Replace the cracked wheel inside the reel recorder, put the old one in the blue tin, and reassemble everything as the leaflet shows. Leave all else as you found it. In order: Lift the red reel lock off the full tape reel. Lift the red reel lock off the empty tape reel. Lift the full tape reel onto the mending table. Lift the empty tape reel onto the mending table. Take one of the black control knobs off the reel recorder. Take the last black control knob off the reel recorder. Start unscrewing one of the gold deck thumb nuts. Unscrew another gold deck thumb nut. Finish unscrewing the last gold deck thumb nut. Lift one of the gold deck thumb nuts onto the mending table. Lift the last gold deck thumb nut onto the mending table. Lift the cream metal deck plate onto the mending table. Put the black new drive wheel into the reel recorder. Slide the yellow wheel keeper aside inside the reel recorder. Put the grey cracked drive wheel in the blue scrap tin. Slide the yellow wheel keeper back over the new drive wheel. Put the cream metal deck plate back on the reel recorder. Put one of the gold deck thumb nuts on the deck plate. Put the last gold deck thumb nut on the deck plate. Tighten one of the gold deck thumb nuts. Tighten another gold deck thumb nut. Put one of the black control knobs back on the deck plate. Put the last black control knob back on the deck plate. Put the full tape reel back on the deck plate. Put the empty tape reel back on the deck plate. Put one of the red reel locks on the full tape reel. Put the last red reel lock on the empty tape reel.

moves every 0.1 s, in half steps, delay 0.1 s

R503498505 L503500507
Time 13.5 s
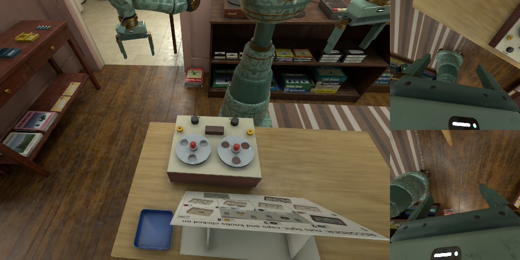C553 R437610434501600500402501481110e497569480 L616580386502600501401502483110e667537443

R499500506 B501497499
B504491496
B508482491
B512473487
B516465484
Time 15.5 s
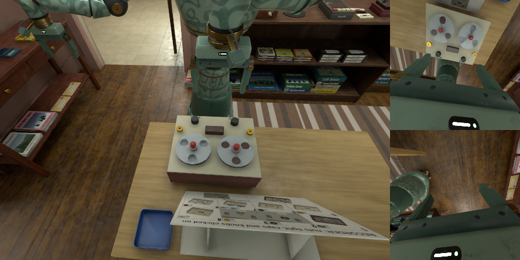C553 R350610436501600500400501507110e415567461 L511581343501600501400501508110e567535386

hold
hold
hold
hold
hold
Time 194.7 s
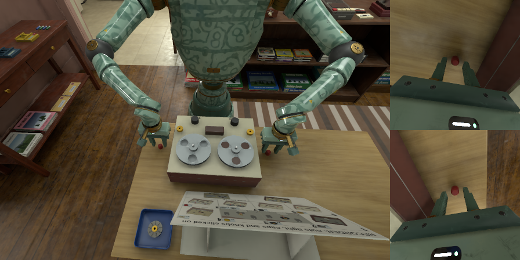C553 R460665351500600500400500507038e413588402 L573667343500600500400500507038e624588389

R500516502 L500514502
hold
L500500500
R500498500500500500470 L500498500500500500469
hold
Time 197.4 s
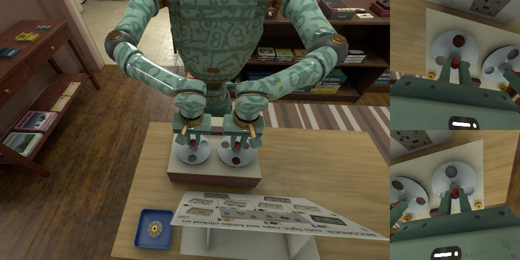C553 R497633333500600500400500507019e443572381 L533634330500600500400500507019e593573371

L502508502
R500502500
hold
L500500502
hold
R500504502 L500504502
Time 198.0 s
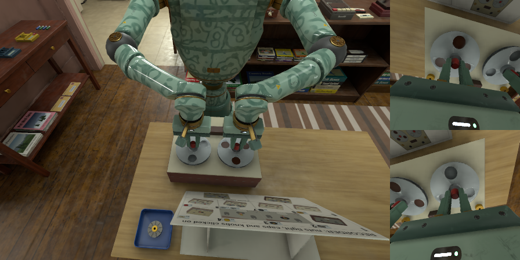C553 R497634333500600500400500507019e443572381 L533635330500600500400500507019e593574371

R500508500 L500508502
R500510500 L500512502
R500514500 L500514502
R500518500 L500518502
R500520500 L500520502
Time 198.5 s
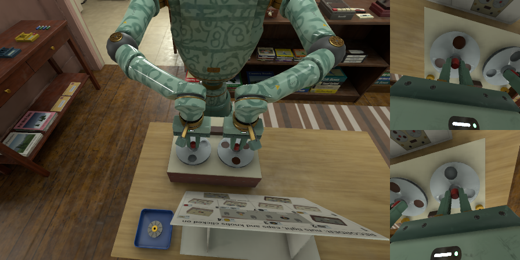C553 R497635333500600500400500507019e443573381 L533636330500600499400500507019e593575371

L500520502
L500518502
R500508500 L500508502
R500498500 L500500502
R500496500 L500496502
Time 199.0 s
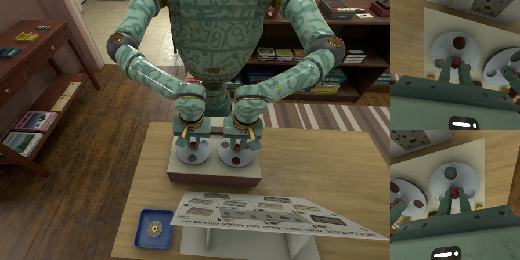C553 R497635333500600500400500507019e443573381 L533636330500600500400500507019e593574371

hold
hold
L500498502
hold
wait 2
R500496500498500500519 L500498502500500500519
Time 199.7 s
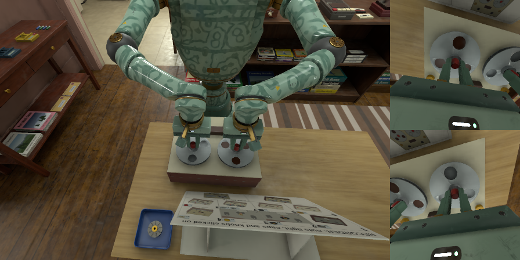C553 R497635333500600500400499507019e443573381 L533636330500600500400500507019e593574371

hold
hold
hold
R502492502 L502492500
R502472502 L502470502
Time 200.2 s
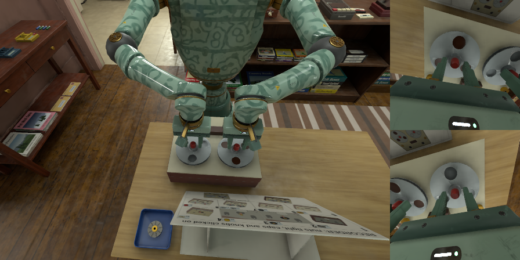C553 R497634333500600500400500507038e443572381 L533636330500600500400500507038e593574371

R493460507500500500532 L509454508500500500532
R474464524 L529458519
R451478540 L554472531
R432490556 L578486543
R420496566 L590496554
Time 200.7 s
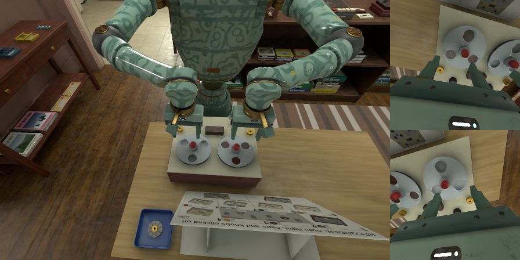C553 R487627340500600499400500507070e429568385 L544627337500600499400500507070e607569374

R415500571 L596500557
R413500571 L596500557500500498500
R413500571 L596500557
R420502566 L589502551
R437502552 L570502542
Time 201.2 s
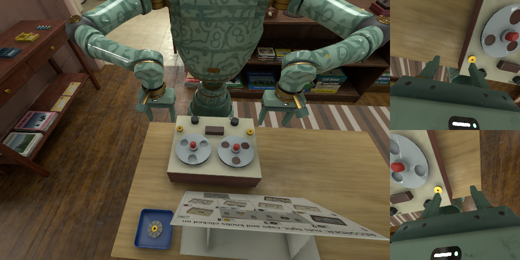C553 R464627358500600498400500507070e405566401 L569627351500600499400500507070e632567388

R458500536 L546500528
R479500517 L522500514
L508500503
hold
hold
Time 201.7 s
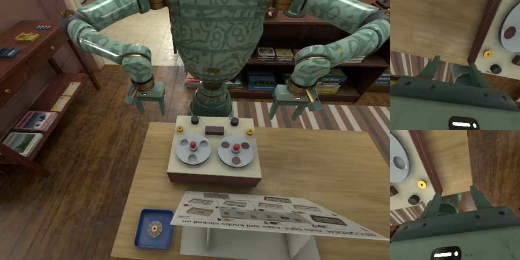C553 R458627363500600499400500507070e400566406 L576627355500600500400500507070e637567393

hold
hold
hold
hold
hold
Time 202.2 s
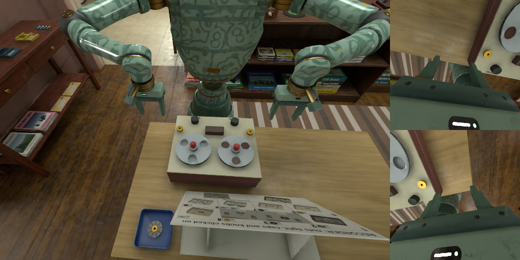C553 R458627363500600500400500507070e400566406 L576627355500600500400500507070e637567393

hold
hold
hold
hold
hold
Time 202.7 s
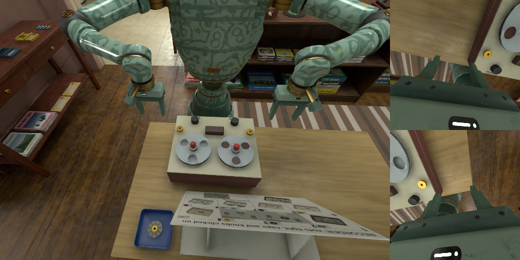C553 R458627363500600500400500507070e400566406 L576627355500600500400500507070e637567393

done
